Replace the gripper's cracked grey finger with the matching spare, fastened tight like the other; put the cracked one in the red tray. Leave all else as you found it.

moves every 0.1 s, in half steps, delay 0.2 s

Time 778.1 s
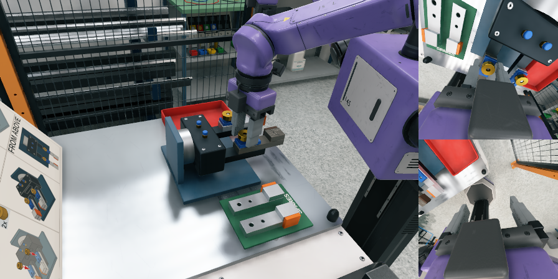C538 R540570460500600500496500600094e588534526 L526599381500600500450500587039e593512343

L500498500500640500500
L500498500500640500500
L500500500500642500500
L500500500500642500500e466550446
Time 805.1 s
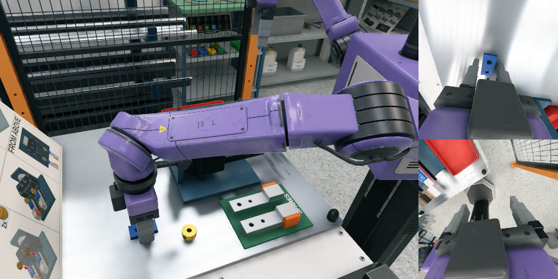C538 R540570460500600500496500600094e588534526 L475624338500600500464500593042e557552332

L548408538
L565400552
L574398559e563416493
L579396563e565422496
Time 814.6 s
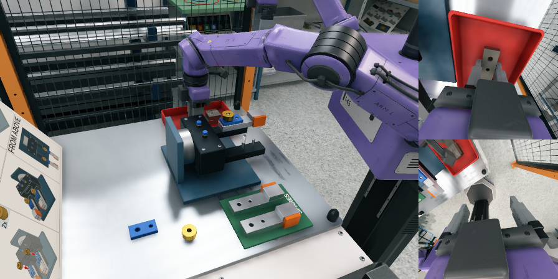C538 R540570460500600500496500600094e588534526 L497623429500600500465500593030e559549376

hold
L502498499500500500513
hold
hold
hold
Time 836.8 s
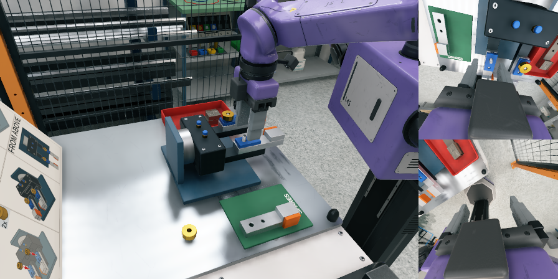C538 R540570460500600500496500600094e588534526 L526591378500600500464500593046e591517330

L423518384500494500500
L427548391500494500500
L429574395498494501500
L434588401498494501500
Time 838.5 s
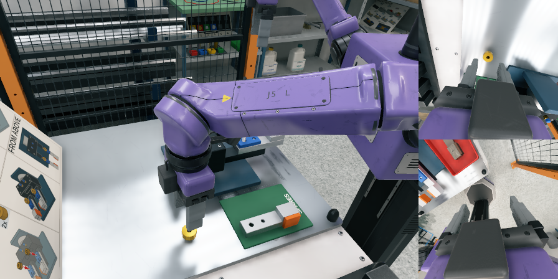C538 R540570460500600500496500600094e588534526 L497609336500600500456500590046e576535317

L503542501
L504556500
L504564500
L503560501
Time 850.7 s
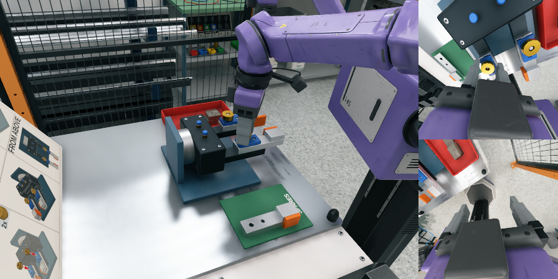C538 R540569460500600500496500600094e588534526 L526598382500600500521500598038e583524324

L500498500500358500500
L499500498500360500500e534464568
L499500498498360501500
L500500500498360501500e534474572
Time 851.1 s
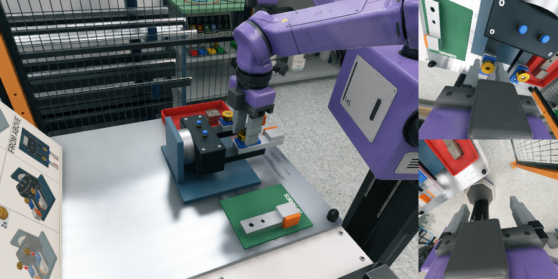C538 R540570460500600500496500600094e588534526 L526598382501600500442500582038e589516334

L500498500499358503500
L500498500501366502500
L499498498501404502500
L500500500500456500483
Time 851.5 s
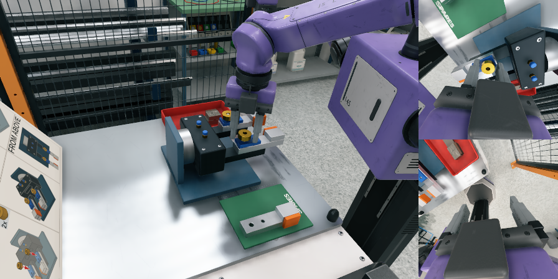C538 R540570460500600500496500600094e588534526 L526598382501600499403501524038e595511347

L500500500500528500500e492502479
L500500500500586500500
L502500499500624500500
L502500499500638500500e467522421
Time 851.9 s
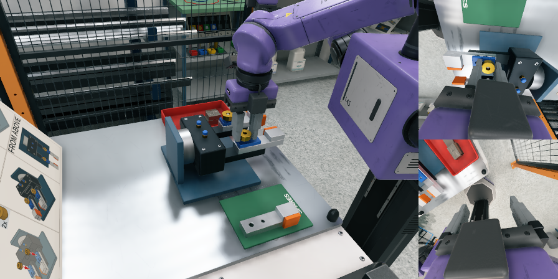C538 R540570460500600500496500600094e588534526 L526598382500600500403500478029e597510353

L502500499499642498500
L500500500499642498490e461536419
L500502500501642497500
L500502500501640497500
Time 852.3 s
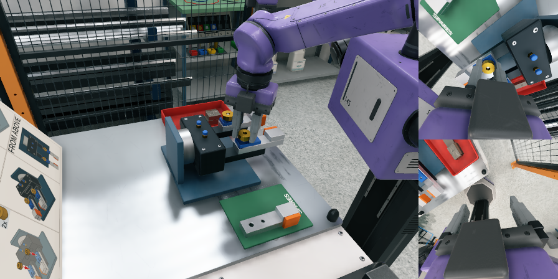C538 R540570460500600500496500600094e588534526 L526598382500600499413500549029e593513341

L500502500501640497500e462546434
L500502500499642498500
L500502500499642498500e462552443
L500502500499642498500
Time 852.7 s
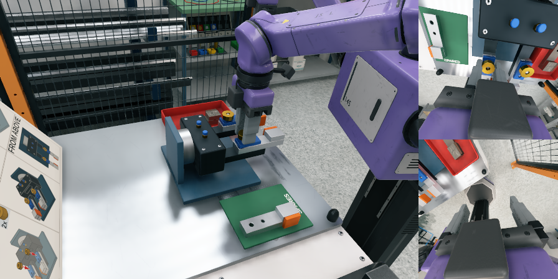C538 R540569460500600500496500600094e588534526 L526598381500600500477500597029e587519329

L501502502499640498500
L501502502499642498500e467554461
L501502502502642499500
L501502502502642499500
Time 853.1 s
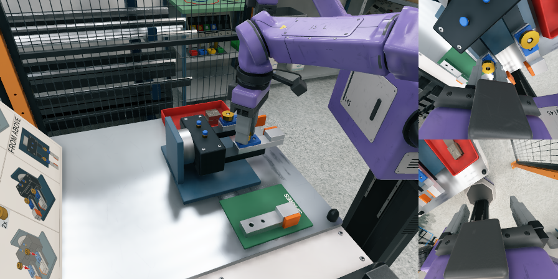C538 R540570460500600500496500600094e588534526 L526598381500600499555501583029e581528320

L501502502502642499500e471554474
L501502502499642498500
L501502502499642498500e472554480
L501502502499642498500
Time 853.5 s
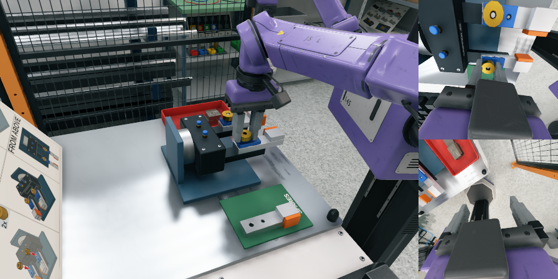C538 R540570460500600500496500600094e588534526 L526598381500600500599500516029e576536315

L501502502501642497500
L501502502501642497500e476552488
L501502502501642497500
L503502501499640498500
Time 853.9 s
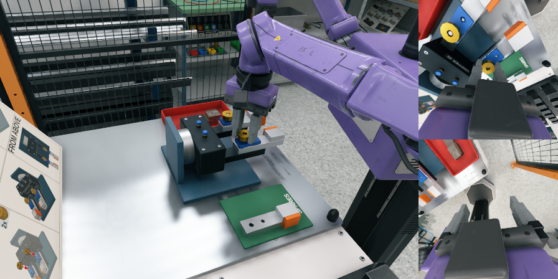C538 R540570460500600500496500600094e588534526 L526598381500600499579500439029e572545312

L503502501500642500500e479552495
L503502501499634498500
L503502501499596498500
L503502501500552500500
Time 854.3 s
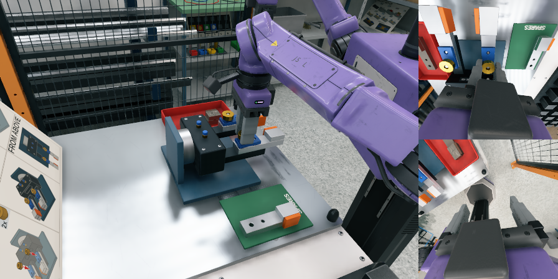C538 R540570460500600500496500600094e588534526 L526598381500600500510500400029e569553310

hold
hold
hold
hold
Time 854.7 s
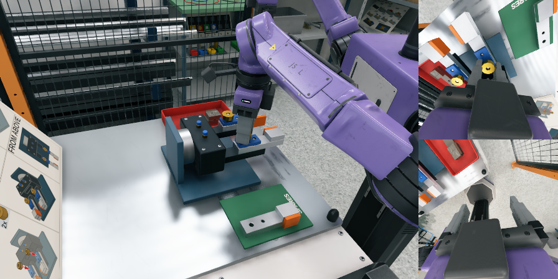C538 R540570460500600500496500600094e588534526 L526598382499600500468500405029e567557310

L503502501499454498510
L503502501500408500500e510472502
L503500501500372500500
L501498502500362500500
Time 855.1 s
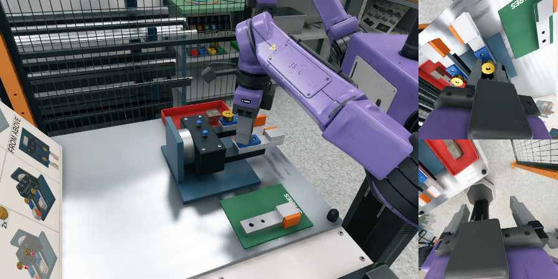C538 R540570460500600500496500600094e588534526 L526598381500600500472500404038e567557310

L500498500500358500500e520452508
L500498500500358500500
L500500500500358500500
L500500500500358500500e522452513
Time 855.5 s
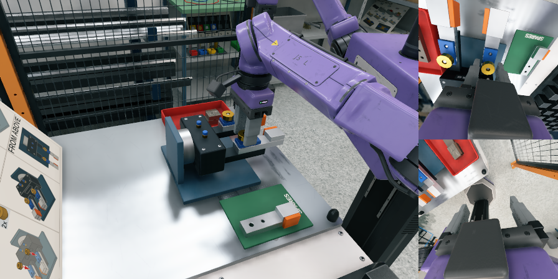C538 R540570460500600500496500600094e588534526 L526598382500600500546500411039e570549311

L500500500500358500500
L500498500500358500500e522454518
L500498500498358501500
L499498498498358501500e526452525
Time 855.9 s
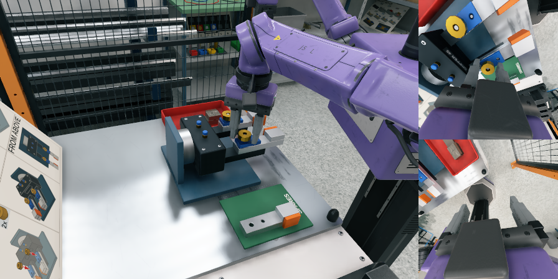C538 R540570460500600500496500600094e588534526 L526599382500600500596500473039e574541313

L500500500500360500500
L500500500501360502500
L500498500501358502500e531448534
L500498500500358500500
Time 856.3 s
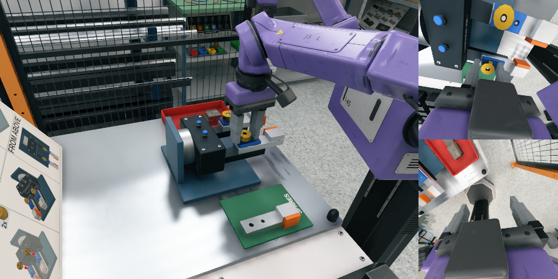C538 R540570460500600500496500600094e588534526 L526598382500600499585500552039e578533317

L500498500500358500500e532452545
L500500500500360500500
L499500498500358500500e534454554
L499498498500358500500
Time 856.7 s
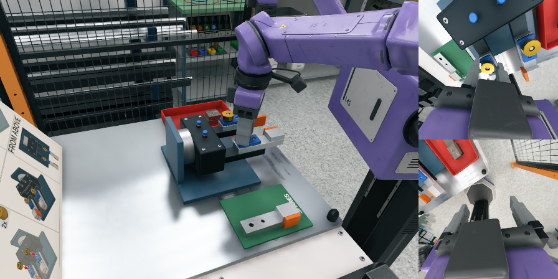C538 R540569460500600500496500600094e588534526 L526598382500600500530500595039e583524324

L500498500500358500500e534458563
L500498500498360501500
L500500500498360501500e536468571
L500500500499358503500
